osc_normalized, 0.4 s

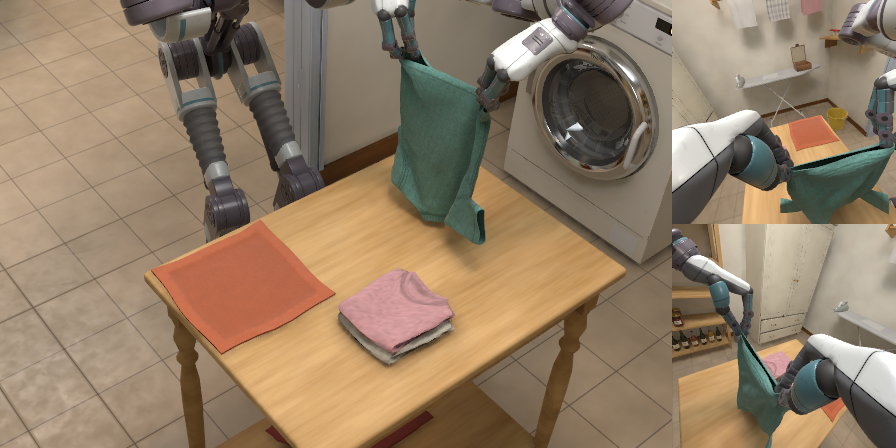R 627 92 1158, 22 26 -94, 76 -65 0, 0, tips 20 52 153, 30 63 155, 4 59 153. L 828 136 1163, -33 -11 -94, -28 96 -1, 0, tips 22 -52 153, 31 -66 155, 8 -58 153. Base. Camera 1913 -742 2073, -66 36 -66, 45 89 3

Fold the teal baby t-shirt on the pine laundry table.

[0.006, -0.088, 0.014, 0.000, 0.000, 0.000, 1.00, 0.000, 0.000, 0.000, 0.000, 0.000, 0.000, 0.000, 0.000, 0.000, 0.016, -0.085, 0.014, 0.000, 0.000, 0.000, 1.00, 0.000, 0.000, 0.000, 0.000, 0.000, 0.000, 0.000, 0.000, 0.000, 0.000, 0.000, 0.000]
